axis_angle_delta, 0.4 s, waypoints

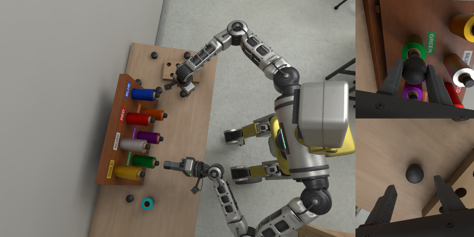R 433 -341 73, 0 0 -100, 52 -85 0, 60. L 552 34 180, 92 -26 -31, 23 -28 93, 35. Base. Camera 513 81 1228, -3 -23 -97, -99 13 0

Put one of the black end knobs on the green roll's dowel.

right position: 0.0 0.0 0.0
left position: 3.6 -1.1 -1.2; rotation: -0.22 -0.85 -0.47 0.2; gripper: 2.4
base: 0.0 0.0 0.0
